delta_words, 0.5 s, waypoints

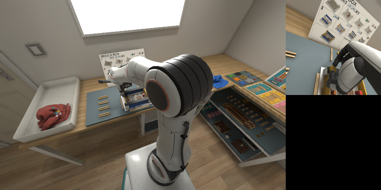R -161 587 578, 0 100 -1, 1 1 100, 7, tips 25 46 154, 25 86 157, 9 64 89, -14 60 80, -31 59 73. Base. Camera 669, 0 74 68, 100 0 0

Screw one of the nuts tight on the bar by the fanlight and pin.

R left 1 near 3 cw 43 tipright 1 close 7t500506498i501493497m500499501r499500500l501499500 B500500500
